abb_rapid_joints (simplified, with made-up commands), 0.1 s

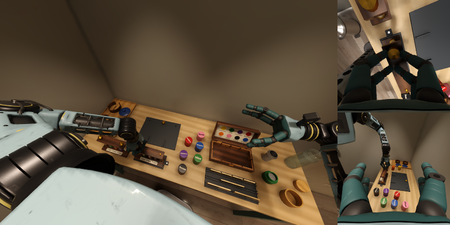R joints 33 38 -23 89 128 -89 8, 446 -113 410, -26 96 -12, 95 28 15, 112, tips 19 -66 131, 19 66 131, -19 66 131, -19 -66 131. L joints -13 83 -32 134 49 -66 -132, 263 303 125, 2 2 -100, 99 -12 2, 20, tips 19 18 131, 19 -18 131, -19 -8 127, -19 9 128. Torso joints 913. Base. Camera 121 36 748, 56 30 -78, 47 -88 0
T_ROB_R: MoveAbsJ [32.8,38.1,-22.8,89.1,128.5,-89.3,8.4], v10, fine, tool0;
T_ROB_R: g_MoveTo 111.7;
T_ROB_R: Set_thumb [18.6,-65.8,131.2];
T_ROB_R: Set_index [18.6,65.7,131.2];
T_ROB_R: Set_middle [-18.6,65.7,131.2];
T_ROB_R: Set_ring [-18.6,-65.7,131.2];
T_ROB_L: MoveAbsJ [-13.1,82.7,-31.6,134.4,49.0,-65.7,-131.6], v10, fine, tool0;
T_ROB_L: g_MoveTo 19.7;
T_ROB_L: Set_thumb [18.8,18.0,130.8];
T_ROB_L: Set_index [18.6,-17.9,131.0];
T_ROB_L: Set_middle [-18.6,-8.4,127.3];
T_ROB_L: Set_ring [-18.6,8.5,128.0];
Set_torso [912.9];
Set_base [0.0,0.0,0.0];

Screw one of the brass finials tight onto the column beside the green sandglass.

T_ROB_L: MoveAbsJ [-12.7,85.1,-33.2,134.8,49.7,-63.1,-148.4], v100, fine, tool0;
T_ROB_L: g_MoveTo 4.8;
T_ROB_L: Set_thumb [18.7,10.8,128.6];
T_ROB_L: Set_index [17.6,-5.9,127.1];
T_ROB_L: Set_middle [-18.6,-8.5,127.3];
T_ROB_L: Set_ring [-18.6,8.3,127.3];
Set_base [-0.1,0.1,0.0];
